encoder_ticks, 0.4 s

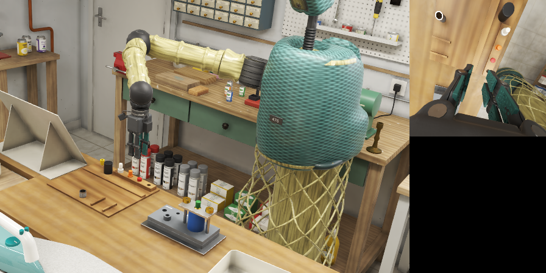R joints 104 62 72 117 -87 -82 -44, 652 -297 183, 1 0 -100, -99 -14 -1, 31. Torso joints 693. Camera 1878 1053 1042, -70 -59 -39, -67 74 9
3234,2748,2866,3380,1063,1119,1552,31,693

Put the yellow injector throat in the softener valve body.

3242,2853,2860,3365,1048,1093,1432,31,694
